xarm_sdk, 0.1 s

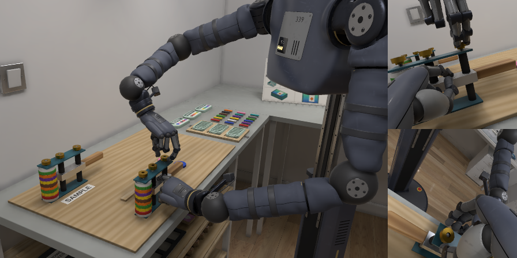R 424 -127 998, 1 1 -100, -73 69 0, 29, tips 15 25 124, 24 69 125, 6 69 125, -10 40 66, -21 39 60. L 416 -59 893, 4 -69 -73, -64 54 -54, 0, tips 33 -78 94, 29 -110 121, 6 -40 64, -10 -37 59, -22 -38 54. Camera 623 767 1423, -29 -89 -35, -96 29 4
right.set_servo_cartesian([423.9, -127.1, 998.0, -180.0, 0.4, -133.4])
right.set_gripper_position(255)
right.move_thumb(15.2, 24.8, 124.4)
right.move_index(24.1, 68.6, 125.3)
right.move_middle(6.4, 68.7, 125.4)
right.move_ring(-9.6, 40.2, 65.8)
right.move_little(-21.3, 39.1, 59.5)
left.set_servo_cartesian([416.1, -59.1, 892.6, -143.2, -25.0, -147.7])
left.set_gripper_position(0)
left.move_thumb(32.5, -78.3, 94.3)
left.move_index(28.8, -110.1, 121.5)
left.move_middle(5.5, -40.1, 63.9)
left.move_ring(-9.7, -37.3, 58.8)
left.move_little(-22.2, -37.6, 54.5)

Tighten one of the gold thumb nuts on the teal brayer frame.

right.set_servo_cartesian([424.7, -127.9, 997.2, -179.8, -0.1, -107.2])
right.set_gripper_position(257)
right.move_thumb(15.2, 24.1, 124.8)
right.move_index(24.1, 68.0, 125.2)
right.move_middle(6.3, 68.8, 125.4)
right.move_ring(-9.6, 40.3, 65.8)
right.move_little(-20.8, 38.7, 59.8)
left.set_servo_cartesian([414.0, -56.7, 878.8, -146.1, -25.0, -146.5])
left.move_thumb(32.9, -78.1, 94.3)
left.move_index(22.7, -81.1, 126.5)
left.move_middle(5.6, -40.1, 63.8)
left.move_ring(-9.7, -37.4, 58.6)
left.move_little(-21.6, -36.8, 54.8)
